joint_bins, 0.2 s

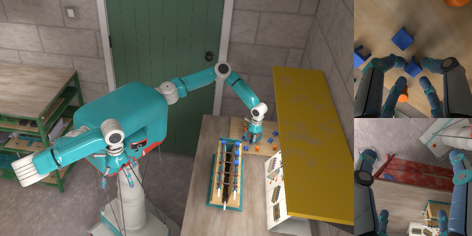R joints 114 83 -69 119 -52 103 157, 322 -266 369, 0 1 -100, 0 100 1, 126, tips 0 -73 123, 72 0 123, 0 72 123, -72 0 123. L joints 86 89 -116 81 -67 57 125, 418 593 44, -1 0 -100, -60 80 1, 33, tips 0 23 123, 24 0 123, 0 -23 123, -24 0 124. Torso joints 392. Base. Camera 1027 -716 1287, -53 58 -62, 73 69 1

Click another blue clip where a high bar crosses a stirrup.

128 128 128 128 128 128 128 255 128 128 128 128 128 128 128 128 128 128 128 128 126 127 128 127 129 126 127 67 128 128 128 128 128 128 128 128 128 128 128 128 128 128 128 128
